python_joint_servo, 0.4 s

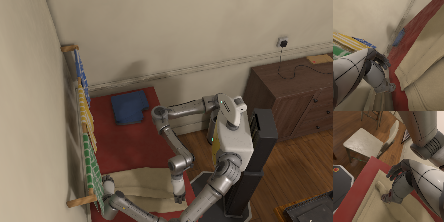R joints 90 5 -77 114 75 -67 26, 321 253 889, 5 -24 -97, -20 95 -24, 54, tips 13 16 134, 25 86 135, 6 86 135, -12 86 132. L joints 42 48 -19 84 106 -61 -76, 747 250 887, 45 -38 -81, 0 90 -43, 54, tips 13 -16 134, 25 -86 135, 7 -86 135, -11 -86 131. Torso joints 632. Base. Camera 357 941 2328, 4 -67 -74, -100 -7 0
right.servo_j([1.577, 0.087, -1.339, 1.987, 1.317, -1.172, 0.451])
right.gripper.move(0.054)
right.move_thumb(0.013, 0.016, 0.134)
right.move_index(0.025, 0.086, 0.135)
right.move_middle(0.006, 0.086, 0.135)
right.move_ring(-0.012, 0.086, 0.132)
left.servo_j([0.730, 0.839, -0.338, 1.468, 1.848, -1.070, -1.319])
left.gripper.move(0.054)
left.move_thumb(0.013, -0.016, 0.134)
left.move_index(0.025, -0.086, 0.135)
left.move_middle(0.007, -0.086, 0.135)
left.move_ring(-0.011, -0.086, 0.131)
torso.move(0.632)
base.move(0.000, 0.000, 0.000)

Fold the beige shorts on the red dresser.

right.servo_j([1.563, 0.108, -1.339, 2.001, 1.304, -1.161, 0.447])
right.move_thumb(0.012, 0.016, 0.134)
right.move_index(0.025, 0.087, 0.135)
left.servo_j([0.736, 0.849, -0.355, 1.487, 1.833, -1.072, -1.283])
left.move_middle(0.006, -0.086, 0.135)
left.move_ring(-0.011, -0.087, 0.131)
